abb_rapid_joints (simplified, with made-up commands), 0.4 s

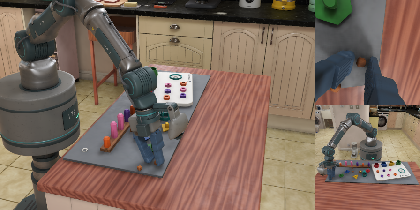R joints 35 51 74 6 41 69, 641 -399 28, 23 -7 -97, 93 -29 24, 21. Torso joints 164. Base. Camera 858 -1307 669, -21 87 -44, 97 23 0
MoveAbsJ [34.6,50.8,74.5,6.3,41.3,68.6], v10, fine, tool0;
g_MoveTo 21.3;
Set_torso [163.9];
Set_base [0.0,0.0,0.0];

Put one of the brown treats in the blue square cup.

MoveAbsJ [34.6,51.4,74.8,6.4,40.3,68.5], v20, fine, tool0;
Set_base [0.1,-0.1,0.0];
